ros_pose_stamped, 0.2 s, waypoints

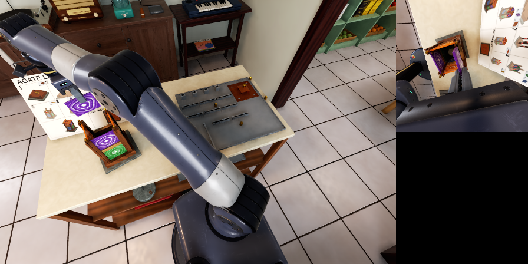R 547 373 312, 1 -5 -100, 97 25 0, 4. Base. Camera 8 132 757, 52 -18 -84, -33 -94 0
pose: {position: {x: 0.5466, y: 0.3727, z: 0.3117}, orientation: {x: 0.612, y: 0.791, z: -0.014, w: 0.020}}
gripper: {position: 0.0043}
base: {forward: 0.0000, left: 0.0000, turn_left: 0.000}

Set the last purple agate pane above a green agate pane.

pose: {position: {x: 0.5468, y: 0.3745, z: 0.3017}, orientation: {x: 0.612, y: 0.791, z: -0.012, w: 0.019}}
gripper: {position: 0.0003}
base: {forward: 0.0000, left: 0.0001, turn_left: 0.000}
